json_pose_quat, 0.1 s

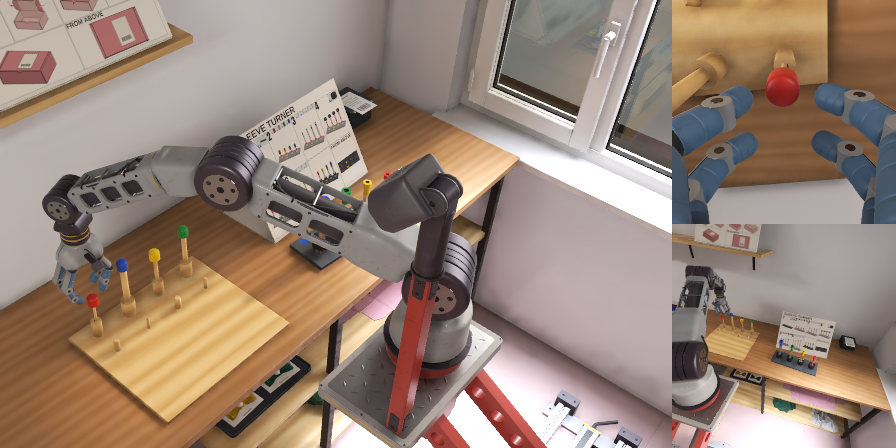R 928 320 148, 0 0 -100, 8 100 0, 40, tips 18 -27 147, 18 28 147, -18 28 147, -18 -28 147. Base. Camera -217 962 1425, 45 -61 -65, -77 -64 6
{"arm": {"position": [0.928, 0.320, 0.148], "rotation": [0.001, -0.042, -0.999, 0.000], "gripper": 0.040, "thumb": [0.018, -0.027, 0.147], "index": [0.018, 0.028, 0.147], "middle": [-0.018, 0.028, 0.147], "ring": [-0.018, -0.028, 0.147]}, "base": [0.000, 0.000, 0.000]}

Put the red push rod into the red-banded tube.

{"arm": {"position": [0.927, 0.319, 0.132], "gripper": 0.031, "thumb": [0.018, -0.022, 0.145], "index": [0.018, 0.021, 0.145], "middle": [-0.018, 0.021, 0.145], "ring": [-0.018, -0.021, 0.145]}}
